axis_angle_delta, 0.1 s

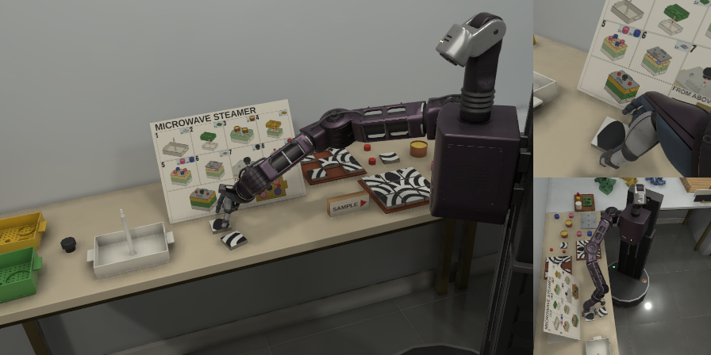R 684 8 34, 37 27 -89, 59 -81 0, 48, tips 13 -2 104, 13 80 106, 5 36 63, -9 34 55, -18 33 49. Base. Camera 99 1070 853, 33 -80 -50, -94 -33 -8

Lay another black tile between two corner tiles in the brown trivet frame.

position: 0.2 0.2 -1.5; rotation: 0.09 -1.00 0.04 0.2; gripper: 4.7; thumb: 0.0 0.2 0.0; index: 0.0 -0.2 0.0; middle: 0.0 0.0 0.0; ring: 0.0 0.0 0.0; little: -0.1 0.0 0.0
base: 0.0 0.0 0.0
